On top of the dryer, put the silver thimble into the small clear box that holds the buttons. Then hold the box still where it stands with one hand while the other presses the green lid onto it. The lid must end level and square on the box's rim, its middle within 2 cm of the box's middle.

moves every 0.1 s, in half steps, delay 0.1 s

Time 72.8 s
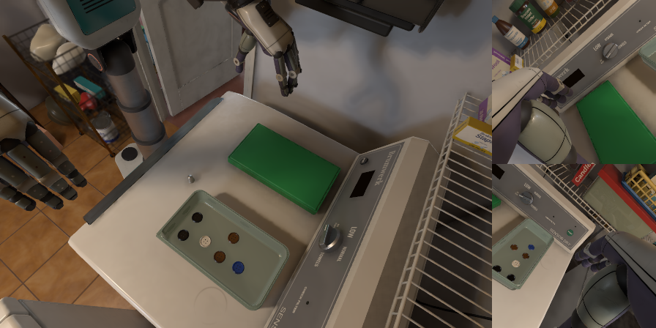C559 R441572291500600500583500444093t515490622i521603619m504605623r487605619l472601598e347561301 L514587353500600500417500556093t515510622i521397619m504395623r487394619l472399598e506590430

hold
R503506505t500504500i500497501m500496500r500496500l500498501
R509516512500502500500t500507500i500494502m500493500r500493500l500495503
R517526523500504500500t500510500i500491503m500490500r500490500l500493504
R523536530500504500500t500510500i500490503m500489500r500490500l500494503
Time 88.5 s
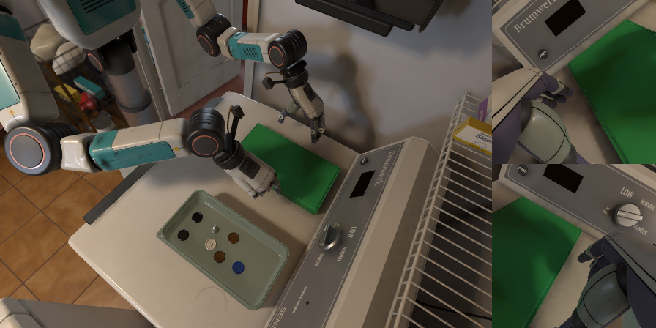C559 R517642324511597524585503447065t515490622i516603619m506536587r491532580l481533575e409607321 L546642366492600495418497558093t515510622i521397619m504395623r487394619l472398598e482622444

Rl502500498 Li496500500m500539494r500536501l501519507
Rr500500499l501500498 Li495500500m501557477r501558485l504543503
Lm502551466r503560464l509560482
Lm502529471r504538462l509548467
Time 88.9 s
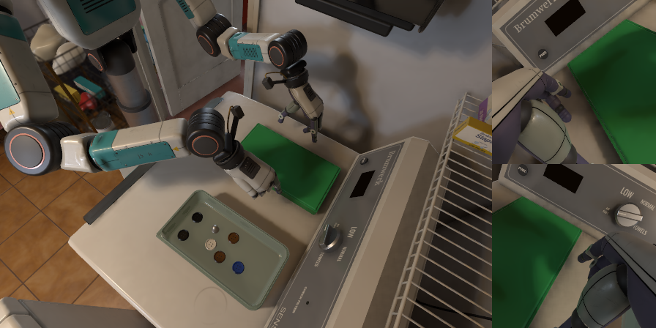C559 R517642324511597524585503447065t515490622i516603619m506536587r492532578l481532572e409607321 L546642366492600495418497558071t515510622i517397619m505453604r489453607l475442602e482622444

Rl501500499 Lr503516473
Lm501503493r501502490l502505487
Rt500501500 Lr500501495l502502494
R500506500i500499500 L500506500t500499500i500501500r500501496
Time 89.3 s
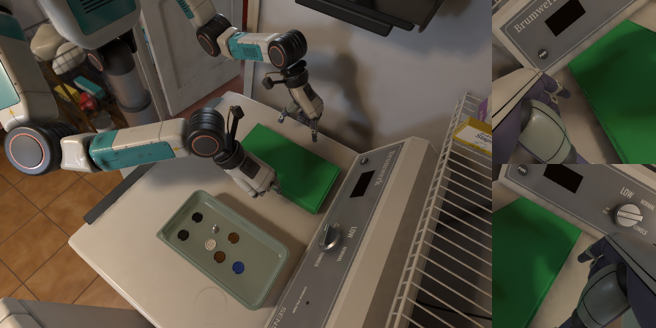C559 R517642324511597524585503447065t515490622i516603619m506536587r492532578l481532571e409607321 L546642366492600495418497558065t515510622i516397619m506464587r491467581l481466573e482622444

R500516502t500509502i500492503m500500498r500499498l501500498 L498516500t500491502i500508503m500501498r500502496l501501497e504500509
R501526504t500502500i500499500m500500499r499500500l501500500 L498526498t500498500i500501500m499500500r500501498e508498519
R501534504t500505501i500496501l501500500 L498534498502500500500t500495501i500504501r500500499e511498522
R503534505t500515501i500487503m501499497r500499497l501500497 L497534497t500484501i500513503m500501497r500501496l501501497e510498518
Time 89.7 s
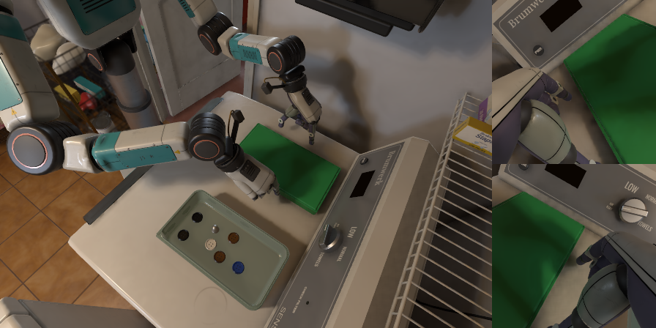C559 R517646324511597523585503447058t515495623i516600620m506536586r491531577l482532570e409608321 L546646366492600495418497558058t515506623i516400620m506464586r491469578l482468570e483622446

R506530509500500502500t500498499i500501499m500500501r501500500l501501500 L494528491t500501499i500499499m500500501r500499500l501500501e507498511
R507518511r500500501 L492518490r500500501e501498504
R507510511 L492510492m500499502
R507504511l500500501 L492504492
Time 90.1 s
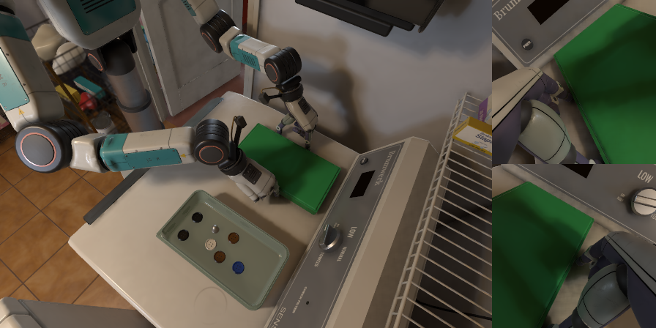C559 R519652326510597524585504447058t515495622i516599620m506536587r492531578l482533570e410610324 L544652364492600496418496558057t515504622i516401620m506464587r491469578l482468570e484621448

R507500511t500499500 L492502490t500502500
R507498511 L491500488
R507498513r500500499 L491498488e506496499
R507498513 L492498490e509496502
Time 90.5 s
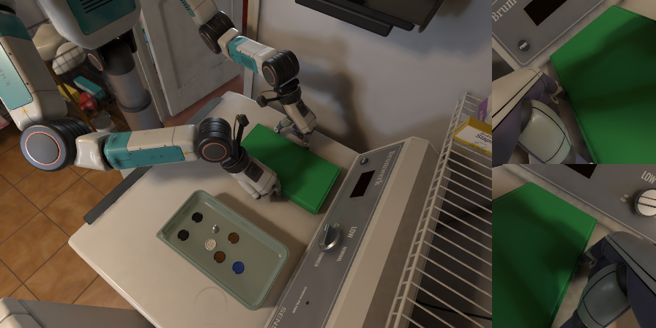C559 R520652327510597523584504446060t512493622i512601619m506536587r491531579l482532570e411611325 L543652362493600496418496557060t513507622i513399619m506464587r491469579l482468571e484621447

Rt503500500i504500500
Rt504500500 Lt504501500i505499500
Rt505500500i506500501
Rt504505501i504498501m500500499 Lt505501500i506500501
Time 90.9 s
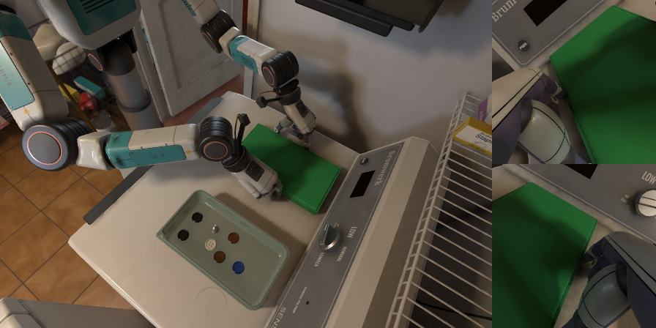C559 R520652328510597523584504446060t512493622i512601619m506536587r491531578l482532570e412611325 L543652362492600496418496557060t512507622i512399619m506464587r491469579l482468571e485621447

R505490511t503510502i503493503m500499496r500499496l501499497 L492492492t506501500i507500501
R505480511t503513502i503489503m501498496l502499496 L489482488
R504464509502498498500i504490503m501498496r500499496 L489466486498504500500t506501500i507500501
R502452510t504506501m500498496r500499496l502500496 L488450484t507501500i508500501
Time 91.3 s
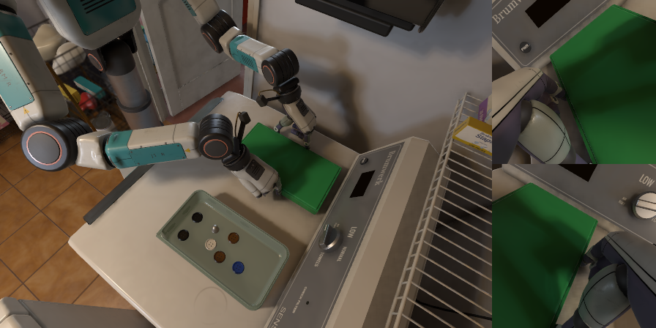C559 R520650327510597523584504446051t511500623i512598620m506535583r491530575l482531567e412610325 L543650362492600496418496557060t512507622i513399619m506464587r491469579l482468571e485621447

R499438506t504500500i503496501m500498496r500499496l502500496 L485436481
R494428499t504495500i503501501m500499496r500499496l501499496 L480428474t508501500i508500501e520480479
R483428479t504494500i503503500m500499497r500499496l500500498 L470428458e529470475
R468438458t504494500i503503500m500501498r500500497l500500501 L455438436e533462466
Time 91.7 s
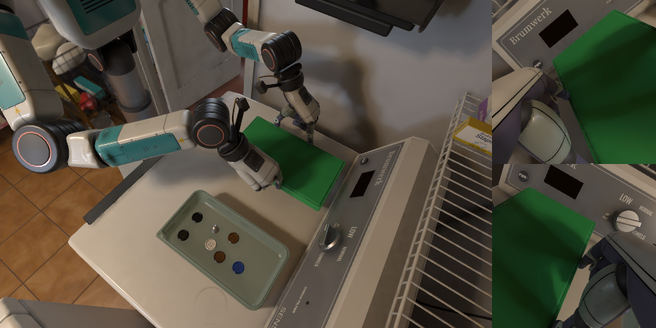C559 R518637325511597523584504445047t511502623i512595620m507533579r492529572l483531562e412607322 L541637359493600496418496557061t515507622i515399619m506464587r491469579l482468571e488618444

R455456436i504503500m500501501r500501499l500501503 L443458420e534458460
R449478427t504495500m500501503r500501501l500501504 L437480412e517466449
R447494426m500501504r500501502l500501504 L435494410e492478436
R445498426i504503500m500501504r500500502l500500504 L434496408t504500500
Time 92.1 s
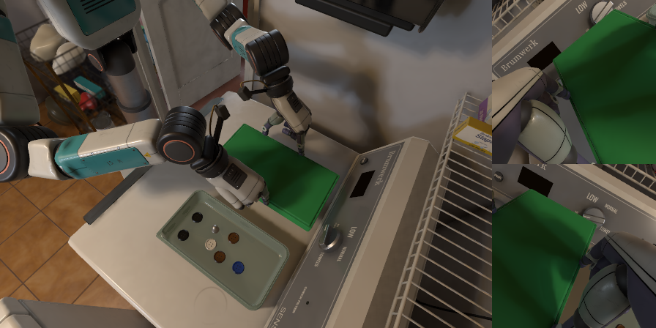C559 R508629309511597523584504446052t511498623i512596620m507534579r492530572l483531564e403602314 L530630343493600496418496557061t516508622i516399620m506464587r491469579l482468571e494610436

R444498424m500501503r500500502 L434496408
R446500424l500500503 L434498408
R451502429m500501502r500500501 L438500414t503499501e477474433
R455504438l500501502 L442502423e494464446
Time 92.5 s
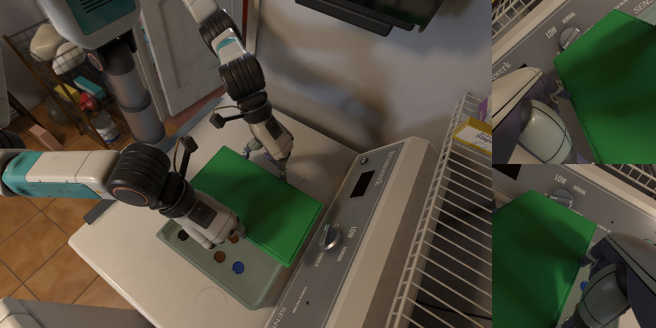C559 R494630289511597523584504446054t511497623i512597620m507535583r492530575l482531567e388597307 L516631322492600496418496557061t516507622i516399619m506464587r491469579l482468571e487605417

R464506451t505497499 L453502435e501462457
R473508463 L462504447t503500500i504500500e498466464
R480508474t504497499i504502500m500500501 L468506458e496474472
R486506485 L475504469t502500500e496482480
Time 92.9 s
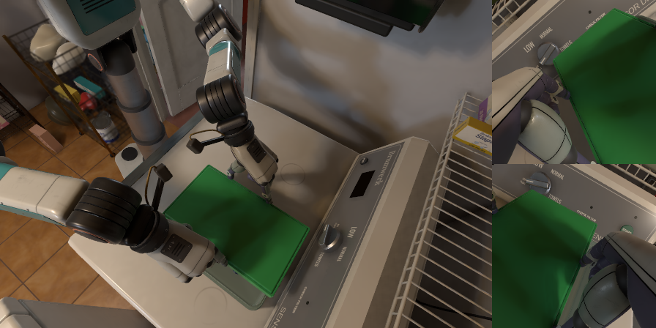C559 R487632279511597523584504446055t511497622i512598620m507535584r492530576l482532568e384596306 L510632312492600496418496557061t516507622i516399619m506464587r491469579l482468571e488599411

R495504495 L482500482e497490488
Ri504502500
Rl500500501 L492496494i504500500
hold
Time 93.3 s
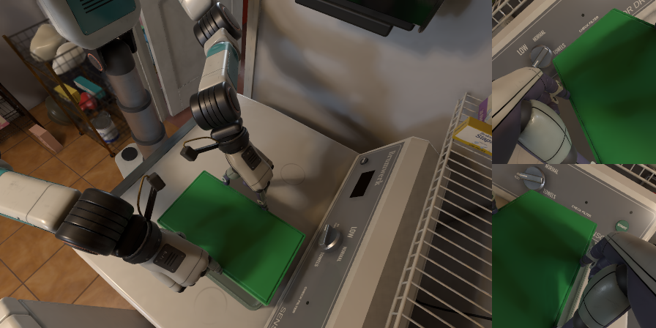C559 R485632276511597523584504446055t511497622i512598620m507535585r492530576l482532568e382595306 L508633310492600496418496557061t516507622i516399619m506464587r491469579l482468571e487597408

hold
R504500509498498502500 L493500495496504501500
R505500513495498505500 L493506497491504506500t502500500i504501501e509506512
R507500515493498506500 L496512501491504506500i503501501
R507504515495498503500 L494514499491504506500i504500500e509504514
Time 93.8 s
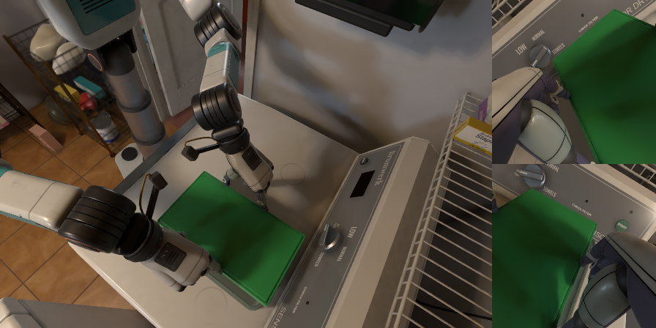C559 R485633277509597521584504445055t511497622i512598620m507535585r492530576l482532569e383595306 L508635310491599494418496557061t515507622i516399619m506464587r491469579l482468571e488597410

R505508513497498503500t504497500i504502500r500501500 L493514497t502503500i504498500e510498510
R504512509t504496500i504503499m500501501r500501501l501501502 L493510495t502504499i504497499e509494504
R500508502t504494500i504505499m500501502r500501502 L499504504e514494509
R492502492l500501502 L508498517t502503499e521496522
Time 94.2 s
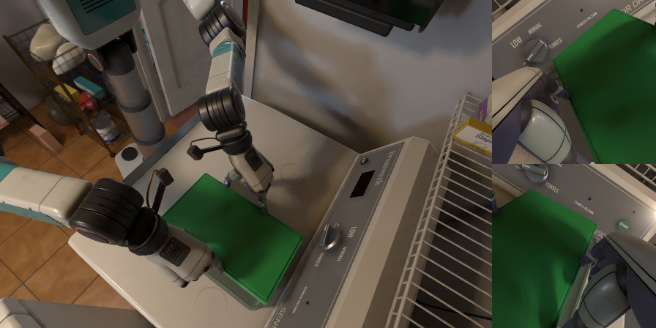C559 R486634277506598518583505445056t511496622i512598620m507535585r492531577l482532569e384596306 L508638310488599491418496557063t515508622i515398619m506464587r491469579l482468571e490597412

R490502490t504495500i504505499 L510496518t501502500e517498521
R494500493t501498500 Lt498500501i501500500e508500510
Ri500501500 Li497501500
hold
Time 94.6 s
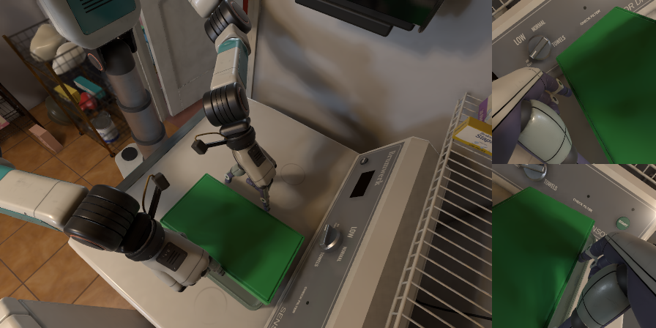C559 R484635276506598518584505446066t515489622i516604619m507536587r492532578l482533571e383595306 L510638313488599490419496559067t516511622i519396619m506464587r491469579l482468571e493597416

L500498502
R495498497 Li499500500
R491496488t500501500i500499500
R483496481503504497500t500504500i500496501
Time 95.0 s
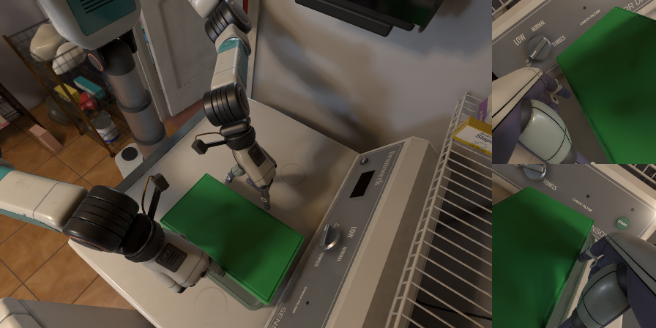C559 R484635275506598518584505446066t515489622i516604618m507536587r492532578l482533571e383595305 L510638313488599490419496559066t515511622i516397619m506464587r491469579l482468571e493597416

R479498480506510492500t500508500i500494502
R475502479510516488500t500510500i499492503
R472502476511520485500t500511500i499492502
R464504475513522485500t500511500i500493502
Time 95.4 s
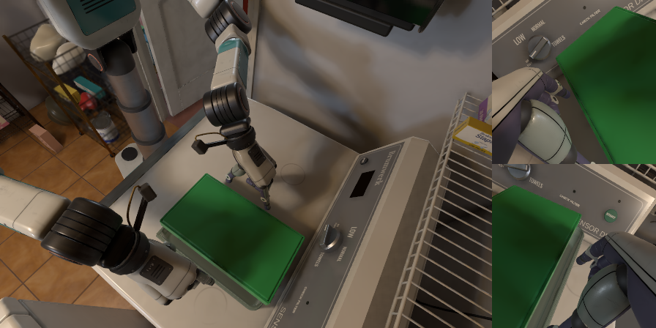C559 R480635271513597522580503440055t515497622i516598620m507536587r492532578l482533571e378595305 L510638313488599490419496559066t515510622i516397619m506464587r491469579l482468571e493597416

R458508479515526482500t500511500i500492502
R454512494513528483500t500510500i500491502e435498511
R454518514509530484500t500507500i500490501
R457520528507530486500t500505500i500489501
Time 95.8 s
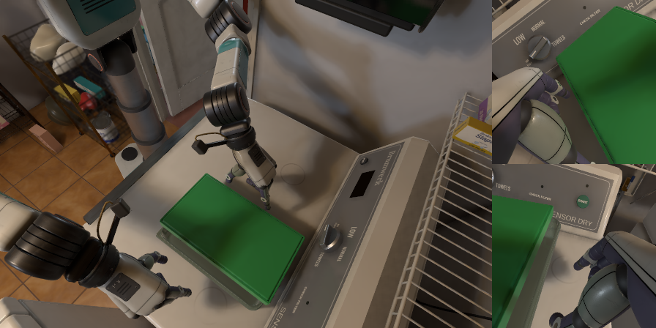C559 R470637267532591527565500424034t515512622i515586623m507536587r492532578l482533571e362595308 L510638313488599490419496559066t515510622i516397619m506464587r491469579l482468571e493597416

R463522537507530486500t500504500i500490500
R466520538507532486500t500504500i500497500
R466522540509532486500t500505500
R466522540509530486500t500500499i500499500
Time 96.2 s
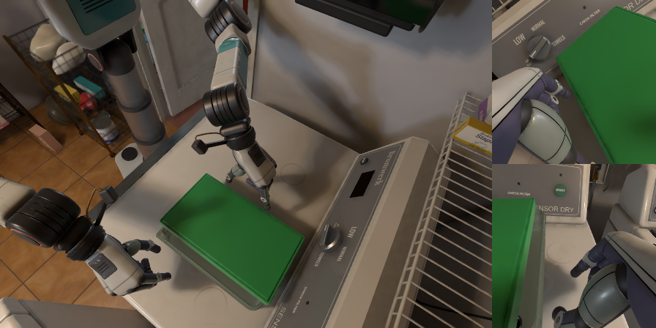C559 R464641274546586523548498412024t515517622i515576623m507536587r492532578l482533571e352598314 L510638313488599490419496559066t515510622i516397619m506464587r491469579l482468571e493597416

R466522540507530486500t500500499i500497500
R473520537505528487500t500501500
R486522536506524488500
R503520532505516493500t500499500
